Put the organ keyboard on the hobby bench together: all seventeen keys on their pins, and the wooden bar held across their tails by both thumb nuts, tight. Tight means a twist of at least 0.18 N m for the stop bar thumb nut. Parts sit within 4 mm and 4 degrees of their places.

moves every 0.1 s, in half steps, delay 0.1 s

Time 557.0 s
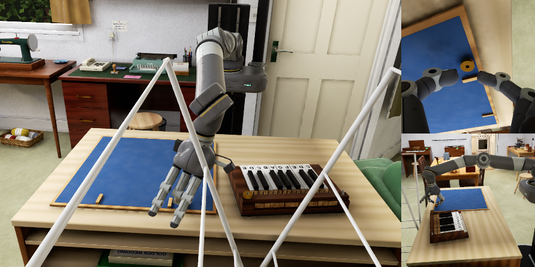C525 R496628438479598504460495408028t500473658i530625657m500524660r470625657e515542532

R501518498
R502516501
R500512500
R498506499
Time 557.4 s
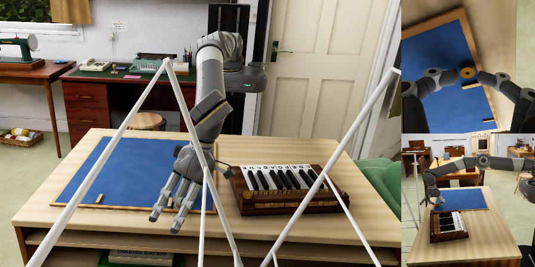C525 R496632437479598504460495408028t500473658i530625657m500524660r470625657e515545532

R500504500
hold
hold
hold
hold
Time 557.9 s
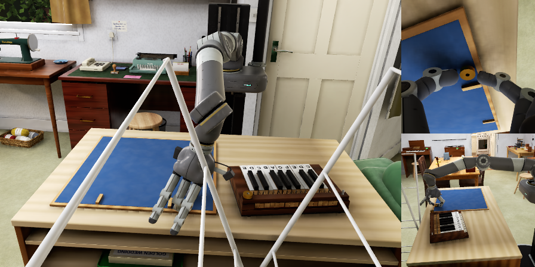C525 R496633437479598504460495408028t500473658i530625657m500524660r470625657e515545532

Rt500505500m500495500
hold
Rt500505500m500495500
Rt500504500m500495500
Rt500503500m500495500
